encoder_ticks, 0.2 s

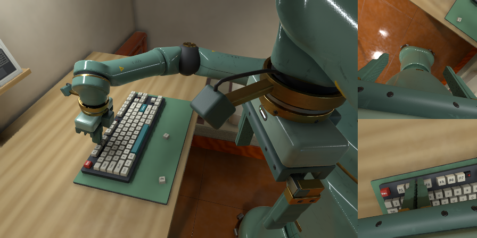R joints 115 29 -81 70 -139 115 20, 721 -213 58, 18 -6 -98, -30 -96 1, 3. L joints 158 26 -83 104 -91 129 -140, 412 76 292, 0 0 -100, 0 -100 0, 110. Torso joints 86. Base. Camera 533 227 537, -8 -72 -69, -100 8 3
3354,2376,1122,2849,461,3351,2273,3,3841,2339,1105,3230,1016,3518,455,110,86,0,0,2048

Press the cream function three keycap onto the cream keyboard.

3354,2376,1122,2850,461,3351,2273,7,3841,2339,1105,3230,1016,3518,455,110,86,0,0,2048
